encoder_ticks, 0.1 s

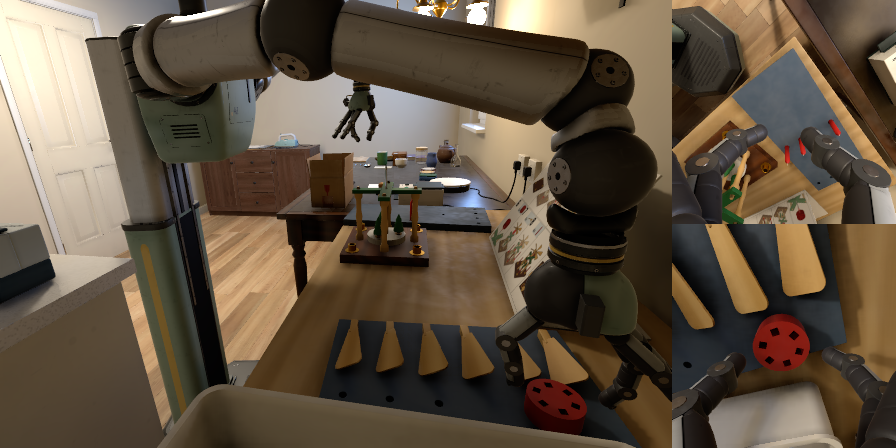R joints 93 42 -128 39 -66 28 114, 616 -562 73, 2 -1 -100, 93 -37 2, 70, tips 0 -45 145, 23 102 129, 0 43 147, -23 102 129. L joints 144 57 -134 119 -80 24 -2, 446 341 282, 1 0 -100, 83 56 1, 30, tips 0 25 145, 23 -102 129, 0 -23 147, -23 -101 130. Torso joints 745. Base. Camera 389 -868 371, -4 95 -32, 100 3 -5
3107,2528,592,2488,1294,2370,3345,70,0,-45,145,23,102,129,0,43,147,-23,102,129,3687,2698,522,3407,1135,2325,2025,30,0,25,145,23,-102,129,0,-23,147,-23,-101,130,745,0,0,2048

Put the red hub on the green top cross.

3104,2534,599,2498,1300,2357,3350,71,0,-46,145,23,103,130,0,43,147,-23,103,129,3688,2698,522,3408,1134,2325,2025,30,0,24,145,23,-102,129,0,-23,147,-23,-103,129,745,0,0,2048
